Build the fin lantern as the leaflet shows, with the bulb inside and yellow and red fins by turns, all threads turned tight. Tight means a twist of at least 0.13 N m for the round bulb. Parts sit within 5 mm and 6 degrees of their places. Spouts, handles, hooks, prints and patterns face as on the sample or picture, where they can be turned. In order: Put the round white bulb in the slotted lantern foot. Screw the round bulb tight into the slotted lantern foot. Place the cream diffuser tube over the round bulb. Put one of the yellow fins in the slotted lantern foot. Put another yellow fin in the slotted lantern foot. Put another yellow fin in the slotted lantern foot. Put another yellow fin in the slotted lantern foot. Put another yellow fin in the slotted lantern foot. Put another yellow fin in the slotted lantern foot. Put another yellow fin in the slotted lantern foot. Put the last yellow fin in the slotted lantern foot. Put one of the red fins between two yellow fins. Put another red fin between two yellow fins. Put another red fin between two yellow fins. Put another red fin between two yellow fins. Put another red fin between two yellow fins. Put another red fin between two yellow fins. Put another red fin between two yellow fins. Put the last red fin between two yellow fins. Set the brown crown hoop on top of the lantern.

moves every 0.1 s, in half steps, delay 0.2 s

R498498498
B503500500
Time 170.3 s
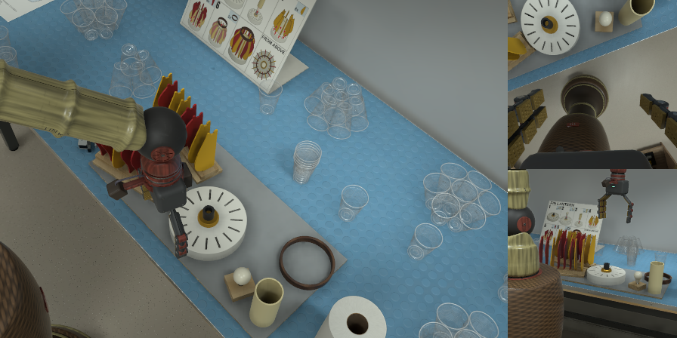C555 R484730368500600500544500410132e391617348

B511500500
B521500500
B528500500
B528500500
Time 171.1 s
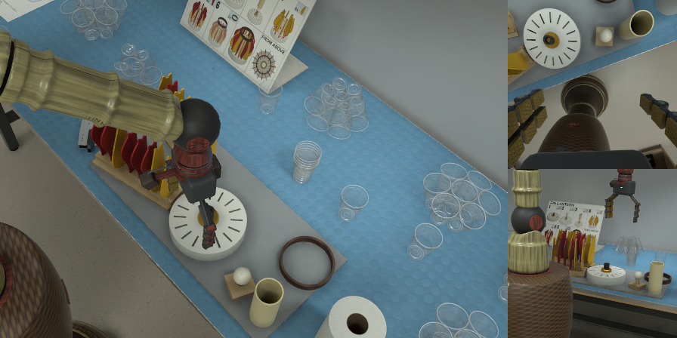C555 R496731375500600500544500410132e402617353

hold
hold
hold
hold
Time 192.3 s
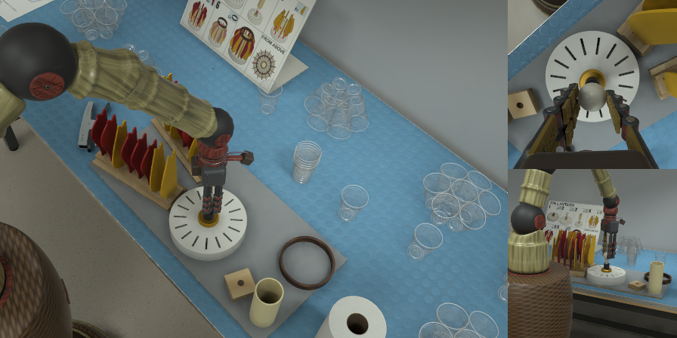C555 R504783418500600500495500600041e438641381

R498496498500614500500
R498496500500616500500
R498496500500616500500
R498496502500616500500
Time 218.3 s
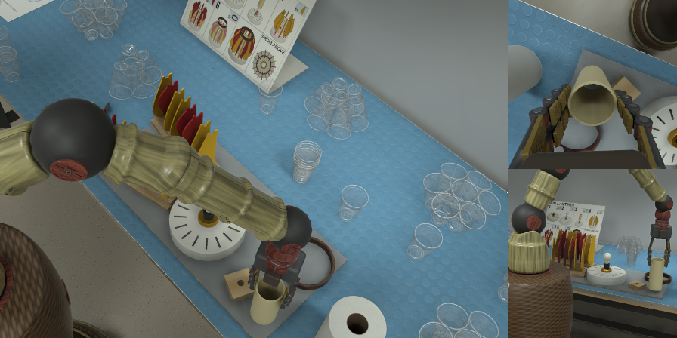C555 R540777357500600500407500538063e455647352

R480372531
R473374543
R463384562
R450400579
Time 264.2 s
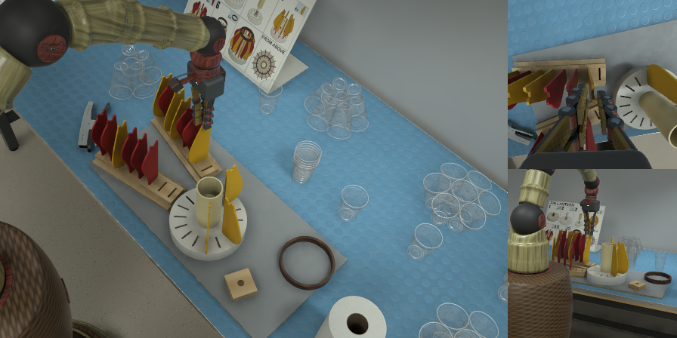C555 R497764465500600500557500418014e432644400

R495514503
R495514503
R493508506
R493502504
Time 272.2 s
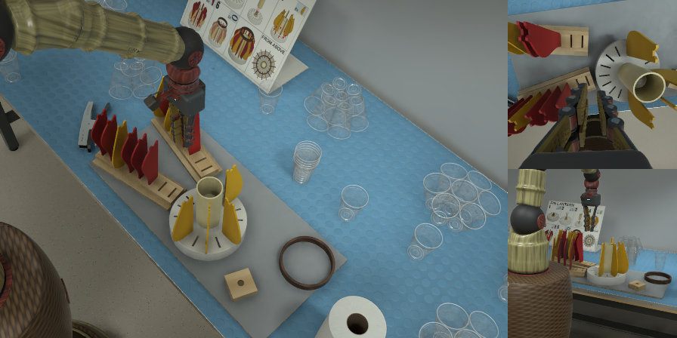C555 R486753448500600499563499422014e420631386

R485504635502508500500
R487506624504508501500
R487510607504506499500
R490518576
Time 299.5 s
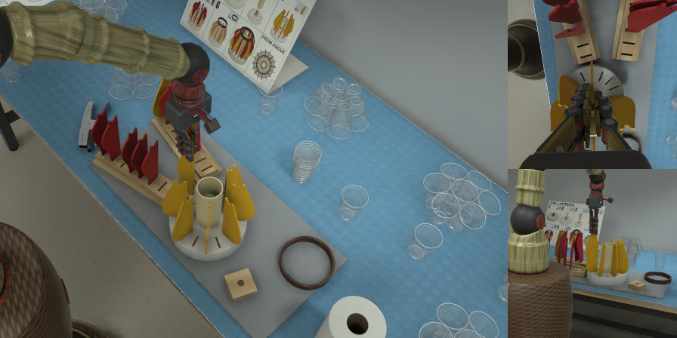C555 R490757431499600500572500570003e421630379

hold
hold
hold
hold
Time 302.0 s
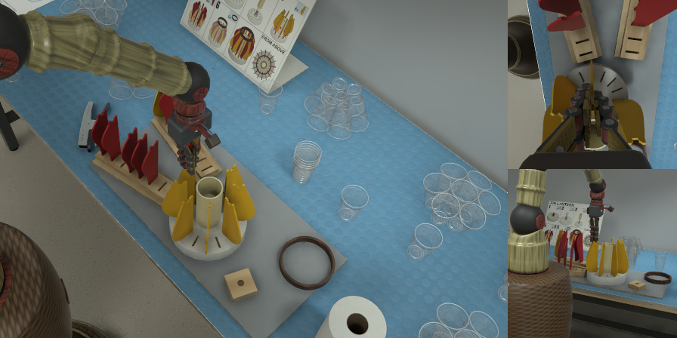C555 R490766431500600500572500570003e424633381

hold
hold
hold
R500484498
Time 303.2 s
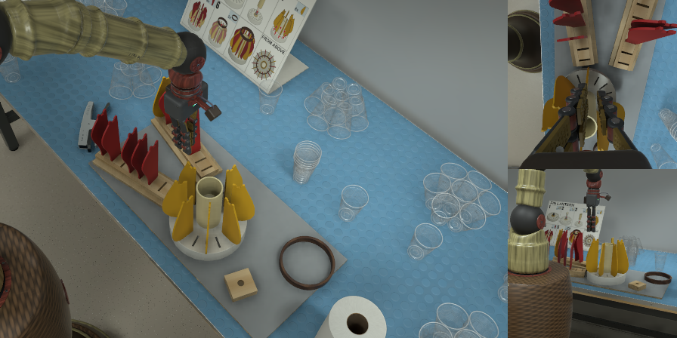C555 R486752444500600499553500585014e420632386

R460498624502430500500
R460498622502432500500
R460498624502432502500
R463500625502432502500
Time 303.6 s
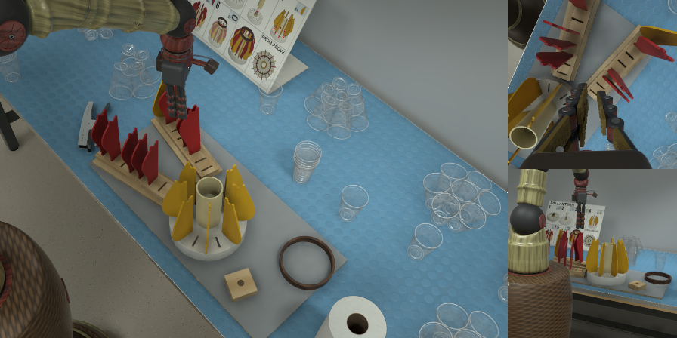C555 R479753470500600499507501600014e420638400

R464502623502432502500
R467506608502438500500
R471512589504450501500
R480520556504466501500
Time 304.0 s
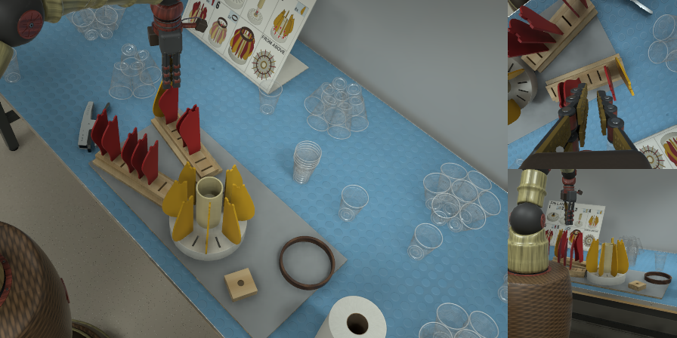C555 R473753493500600498466501594014e420645411

R490524527502482500500
R499518504502494500500
R500506498
hold
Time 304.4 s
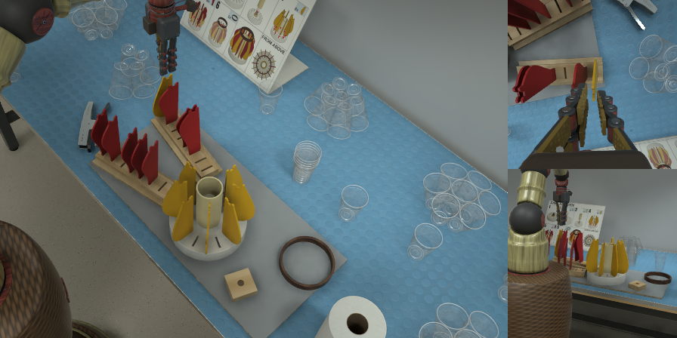C555 R469757506500600499443501582014e420652420

hold
hold
R499508496
R499518496
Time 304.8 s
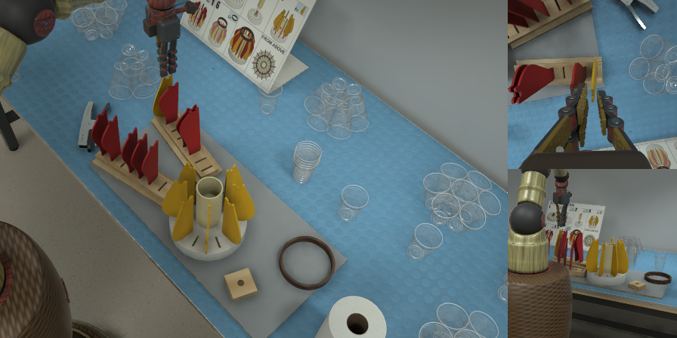C555 R469758507500600500443500582014e420652420

R499526496
R498524498
R494522501
R491520506
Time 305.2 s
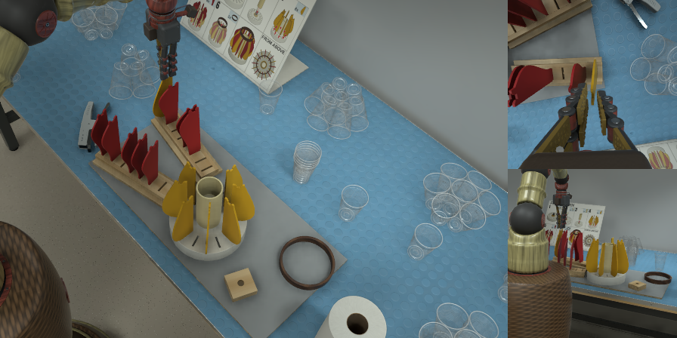C555 R469762507500600500443500582014e421654421

R492518508
R491514506
R495506503
hold
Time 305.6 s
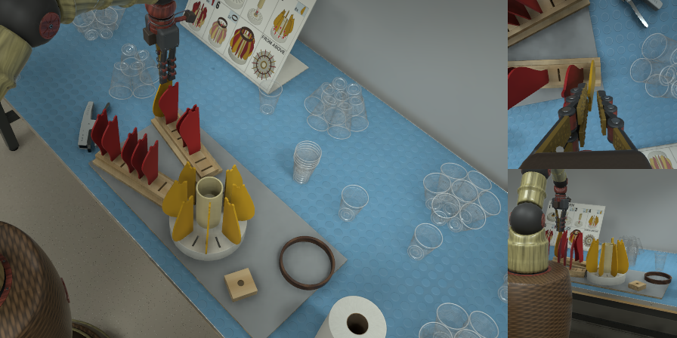C555 R468767508500600499443500582014e421657424

hold
hold
hold
R497496497500500500486
hold
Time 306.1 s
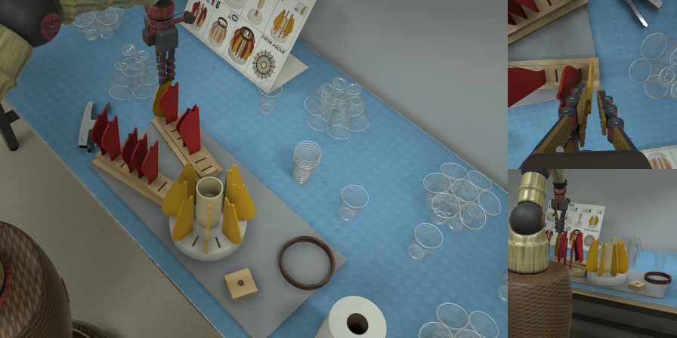C555 R467768509500600500443500582014e421657424

hold
hold
hold
hold
hold
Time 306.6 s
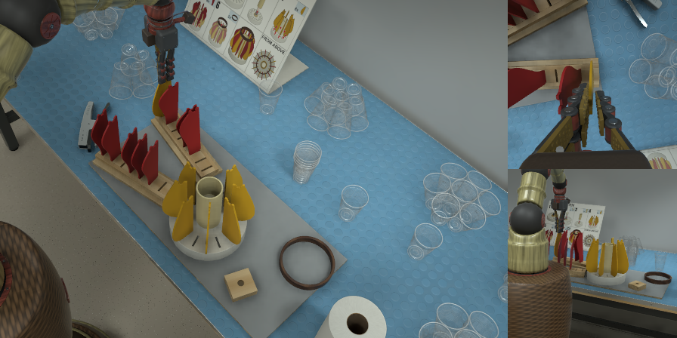C555 R467768509500600499443500582006e421657424

hold
hold
hold
R500494498
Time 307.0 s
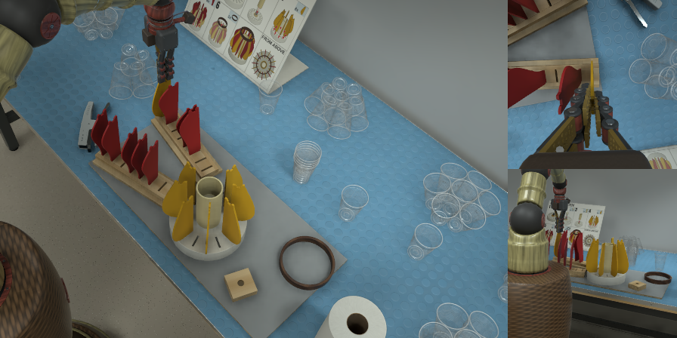C555 R467768509500600499443500582003e421657424

R500482498
R499462496
R495436495
R490416492
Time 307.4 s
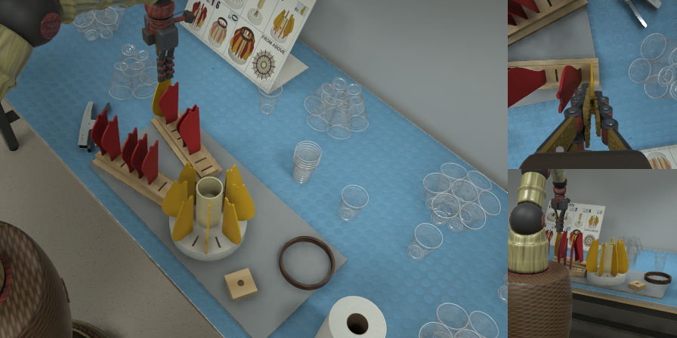C555 R467766509500600499443500582003e421657424

R473404481500502500500
R456404469500508500500
R437416447500522500500
R431430429500538500500
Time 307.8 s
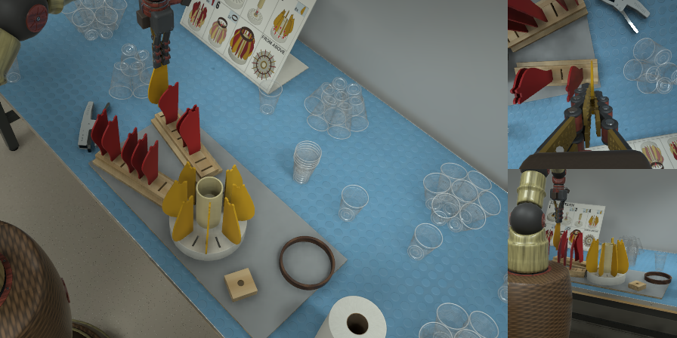C555 R462748506500600500444500583003e416646417

R442448417498548500500
R468460411498554502500
R503474403498564502500
R534478398498574502500
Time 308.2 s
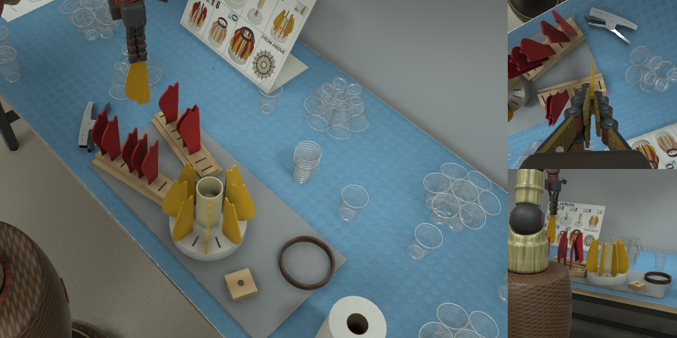C555 R451738493501600501467500594003e408636405

R560484394498586500500
R575490395498594500500
R584498399498598500500
R590504406498600498500
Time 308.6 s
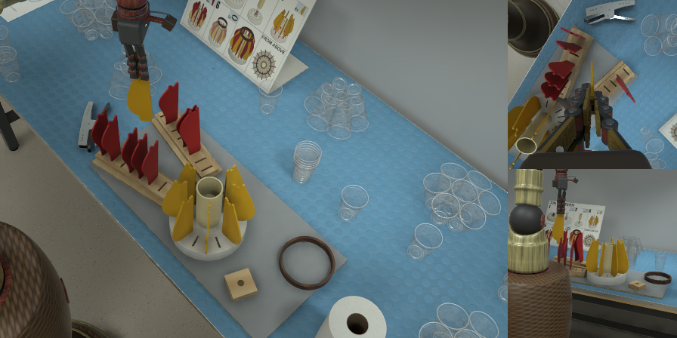C555 R461735471499600501527500596003e407628389

R593516411498598498500
R596526415498596498500
R596536417498590498500
R595542419498582498500
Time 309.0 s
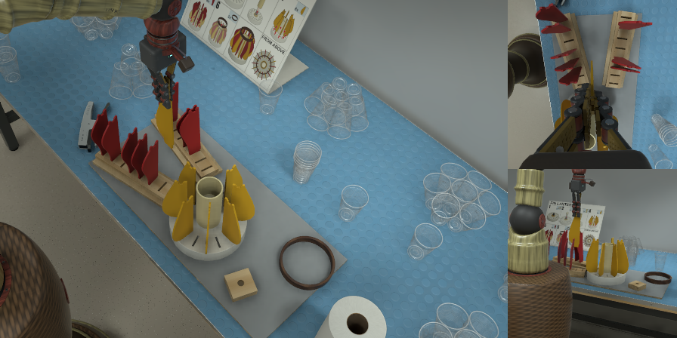C555 R479738454499600500582501558003e414628383

R591550428500570498500
R584556436500558498500
R566560455500542498500
R545558471500526498500
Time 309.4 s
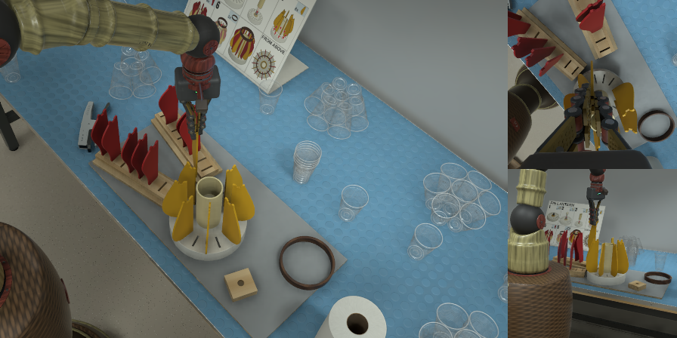C555 R497748439499600500599501511003e424632382

R522550487499512496500
R507536494
R500518498
R500502498500500500500
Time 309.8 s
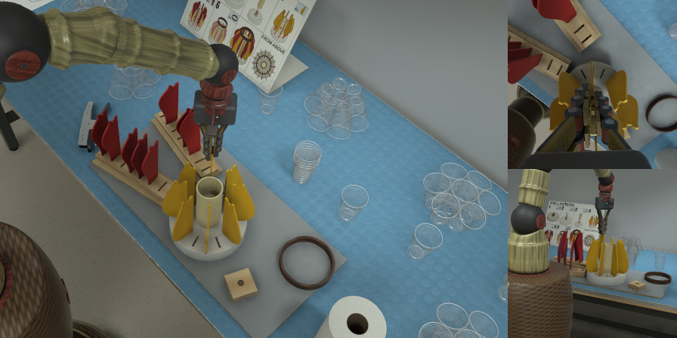C555 R504758436500600500600500499003e429636383

hold
hold
R499498496
hold
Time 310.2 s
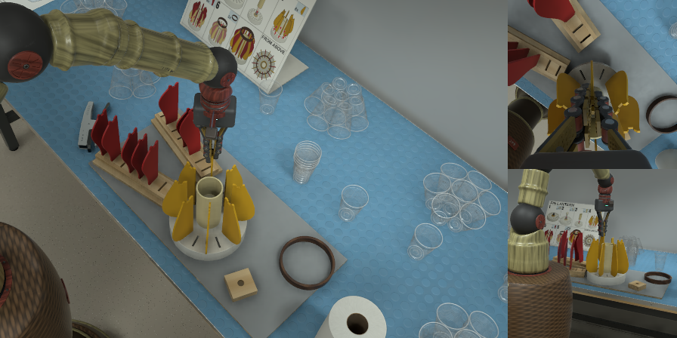C555 R504759436500600500600500499003e430636384

hold
R498500498
R498504500
R498508500
R498508498
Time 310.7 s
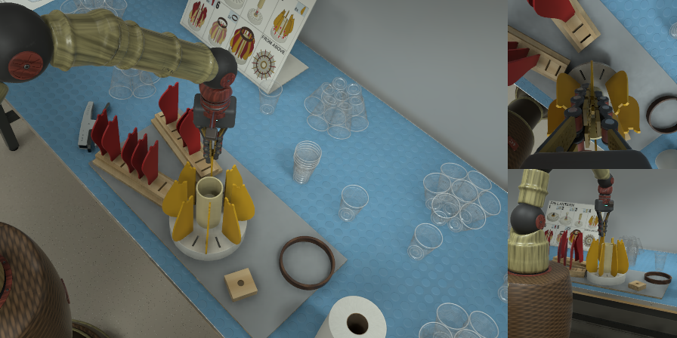C555 R504760436500600500600500499003e431637384

R497508497
R497508497
R499508496
R499508496
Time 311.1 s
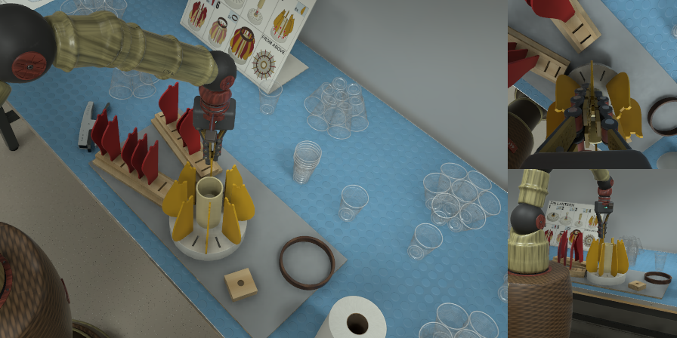C555 R504762437500600500600500499003e431638385

R499508496
R499508496
R499508496
R499506496
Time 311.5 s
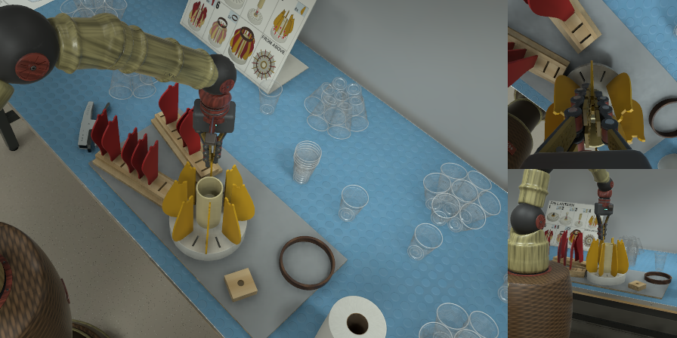C555 R504765436500600500600500499003e432638385

hold
hold
R498500498500500500510
R498500498500500500508
hold
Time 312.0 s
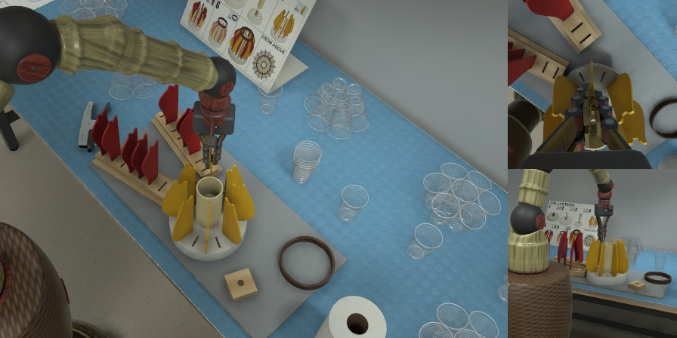C555 R504766436500600500600500499003e432639385

hold
R499496496
hold
R499486496
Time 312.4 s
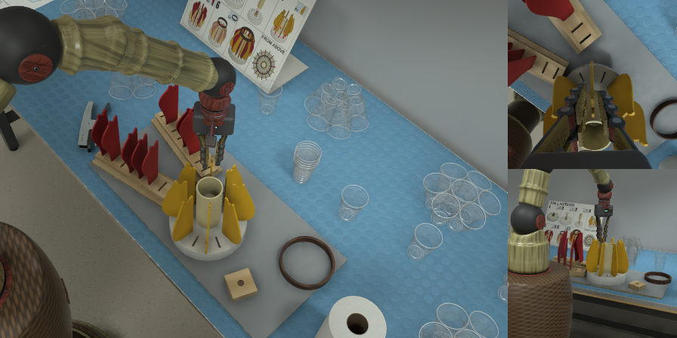C555 R504766437500600500600500499016e432639386

R500472498
R494448499500502500500
R482426502500508500500
R450430507500520500500
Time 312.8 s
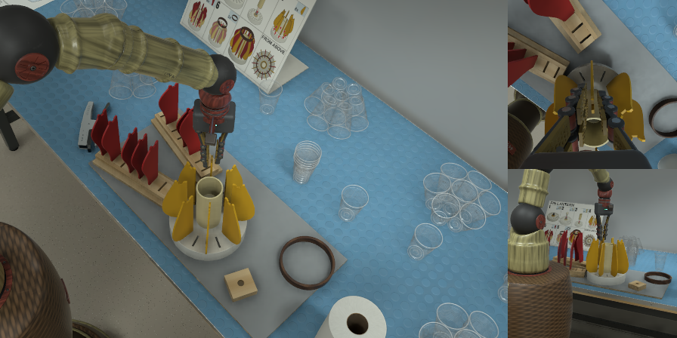C555 R503762437500600500600500498014e431637385

R409458516500536500500
R376488522500548500500
R364498526500554500500
R376504524500552502500
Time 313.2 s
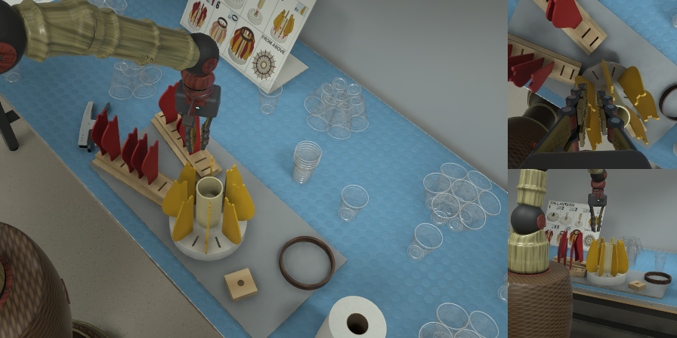C555 R491753439500600500598500481014e423632382

R393510518500544502500
R425520511500532502500
R456526506500518502500
R484524502500508502500
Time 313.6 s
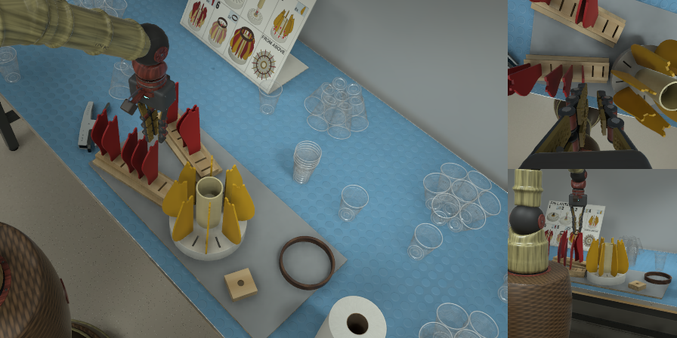C555 R466755444501600500586499448014e408627380

hold
hold
hold
hold
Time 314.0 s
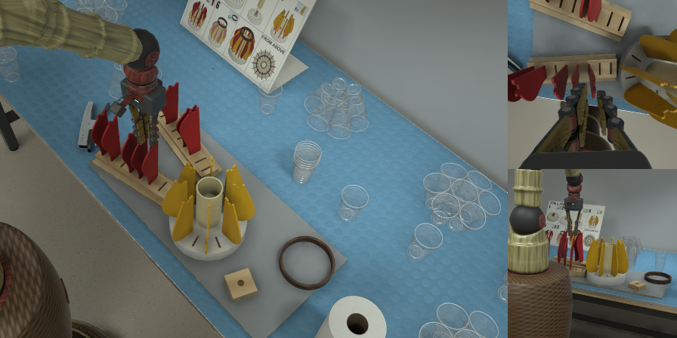C555 R464759445500600500584500445014e409628381

R501508494
R505520493
R503526493
R500522498
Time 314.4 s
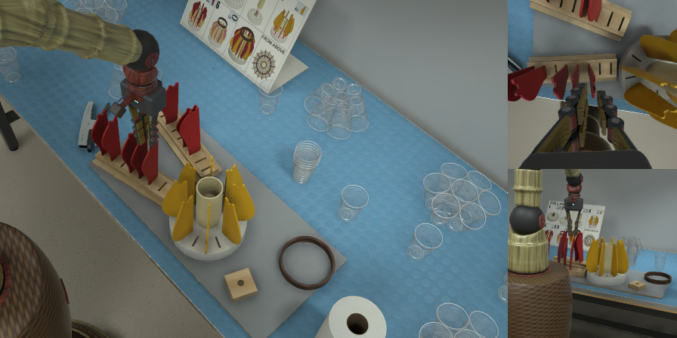C555 R464761444500600500584500445014e410628382

R494518499
R490514500
R492514500
R494516499
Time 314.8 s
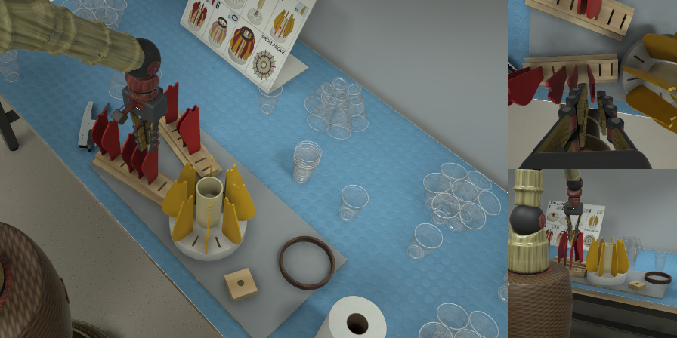C555 R464765445500600500584500445014e411630383

R492512502
R489506505
R489498505
R494496499
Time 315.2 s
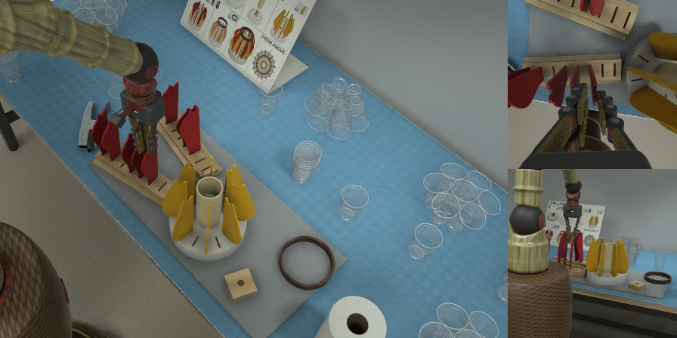C555 R463768446500600500584500445014e411631385

hold
hold
hold
hold
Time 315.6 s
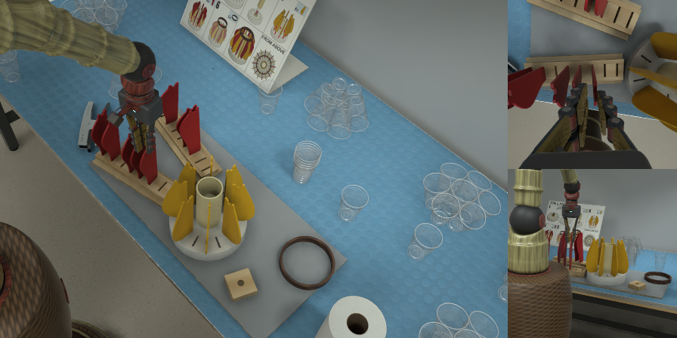C555 R462768446500600500584500445014e411631385

R500496498500500500486
hold
hold
hold
hold
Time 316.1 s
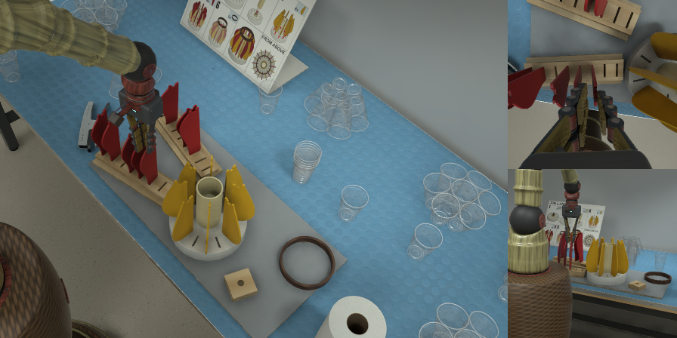C555 R462768446500600500584500445010e411631385

hold
hold
hold
hold
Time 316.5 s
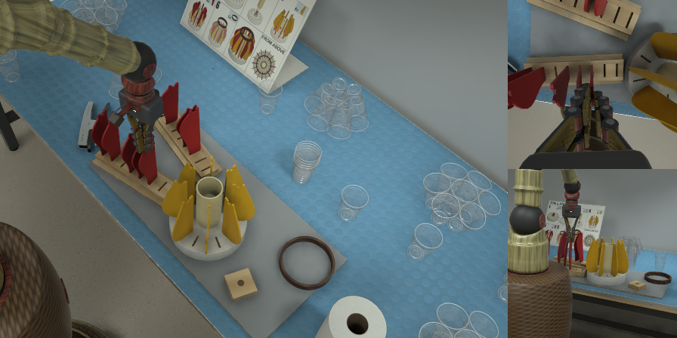C555 R462768446500600500584500445004e411631385

hold
R497494497
R497482497
R499464496
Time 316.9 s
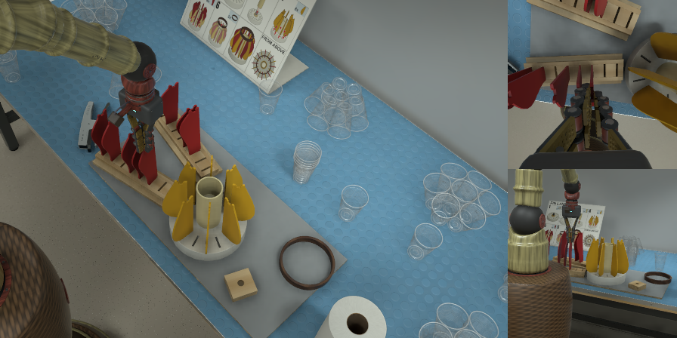C555 R462768446500600500584500445003e411631385

R503438495500498500500
R506416490500494500500
R514394480500486500500
R524382470500480502500
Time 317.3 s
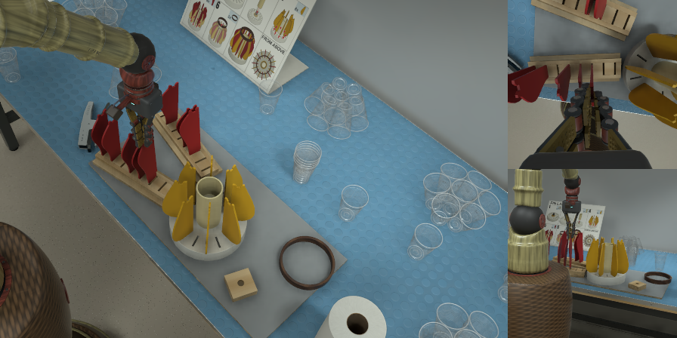C555 R462760446500600500584500446003e409629383

R534378462500474502500
R539382454500472500500
R546388449498468500500
R553394443498464500500
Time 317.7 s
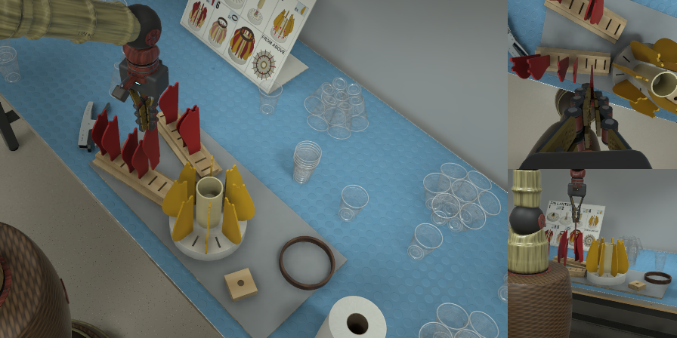C555 R467737440500600501591501459003e403622373

R564402437498462500500
R573414430500462500500
R581430424500460498500
R588448419498460498500
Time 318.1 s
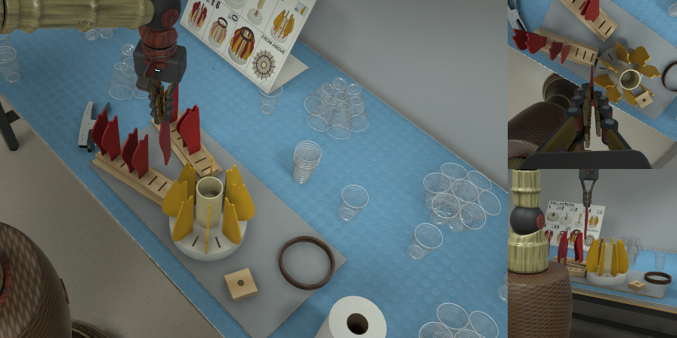C555 R480715427499600501599501486003e401618364

R594470415498462498500
R598492415498464500500
R592518418500466498500
R579542425500470498500
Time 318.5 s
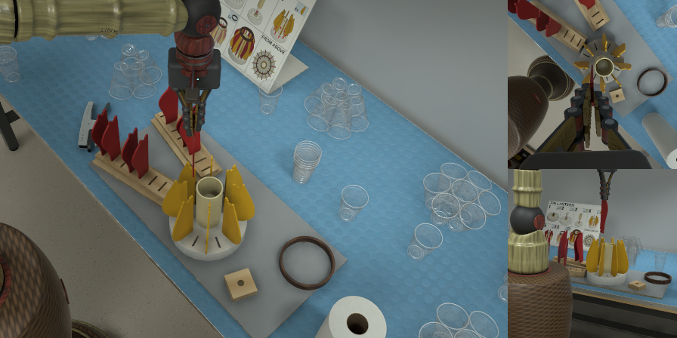C555 R496708413499600501600501509003e406619363

R557564442500474498500
R536580459498478498500
R515600476498482498500
R501616487500486498500
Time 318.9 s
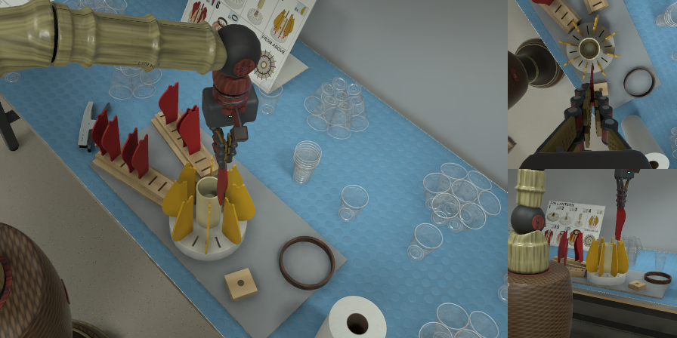C555 R511717400499600501596501529003e416622363

R493626495500490498500
R491624498
R492608500
R493588497
